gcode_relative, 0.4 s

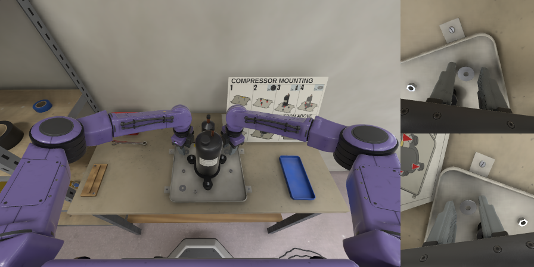R 540 -133 23, 0 0 -100, -86 -51 0, 36. L 539 71 23, 0 0 -100, 87 -50 0, 36. Base. Head 0 52. Camera 126 0 665, 62 0 -79, 0 -100 0

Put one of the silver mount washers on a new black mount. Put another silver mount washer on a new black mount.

T1 G91 G1 X0.1 Y0.0 Z-7.1
T2 G91 G1 X0.1 Y-0.6 Z-8.0
